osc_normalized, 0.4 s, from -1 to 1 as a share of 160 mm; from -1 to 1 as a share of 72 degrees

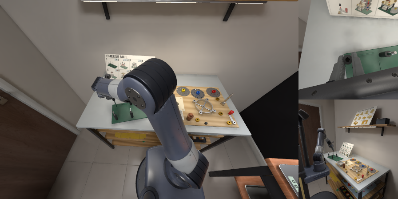R 459 430 157, 48 17 -86, 33 -94 0, 18. Base. Camera 16 157 679, 62 2 -78, 3 -100 0

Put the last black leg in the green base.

[0.003, 0.000, -0.146, 0.000, 0.000, 0.000, 1.00, 0.000, 0.000, 0.000]
